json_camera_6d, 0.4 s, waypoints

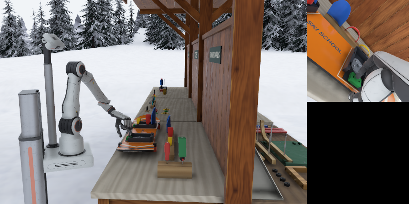R -211 244 2078, 11 99 -8, 98 -12 -13, 27, tips 21 32 177, 22 100 179, 9 61 105, -14 57 94, -30 55 85. Base. Camera 677, 0 -99 -17
{"arm": {"position": [-0.211, 0.244, 2.078], "rotation": [0.142, 0.068, 0.987, 0.984, -0.119, -0.134], "gripper": 0.027, "thumb": [0.021, 0.032, 0.177], "index": [0.022, 0.100, 0.179], "middle": [0.009, 0.061, 0.105], "ring": [-0.014, 0.057, 0.094], "little": [-0.030, 0.055, 0.085]}, "base": [0.000, 0.000, 0.000]}

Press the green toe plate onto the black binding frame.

{"arm": {"position": [-0.210, 0.246, 2.079], "rotation": [0.130, 0.067, 0.989, 0.988, -0.089, -0.124], "gripper": 0.028, "thumb": [0.021, 0.032, 0.177], "index": [0.021, 0.100, 0.178], "middle": [0.009, 0.061, 0.106], "ring": [-0.014, 0.057, 0.094], "little": [-0.030, 0.055, 0.085]}, "base": [0.000, 0.000, 0.000]}
